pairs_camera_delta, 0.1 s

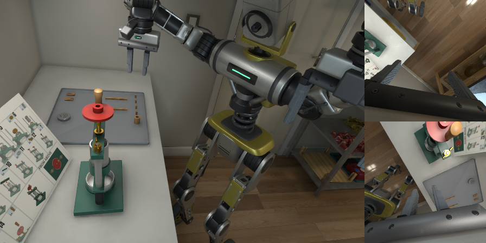R -138 -159 763, -17 80 57, -98 -16 -6, 33. L 225 23 389, -17 80 57, 67 52 -53, 110. Base. Camera 739, 17 -80 -57

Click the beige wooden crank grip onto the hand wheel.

R: position x=+14 y=-6 z=+13 rotation rx=+0.3 ry=+0.3 rz=-0.2 | L: position x=+0 y=+0 z=+0 rotation rx=-0.1 ry=+0.0 rz=+0.0 | base forward=+0 left=+0 turn_left=+0.0
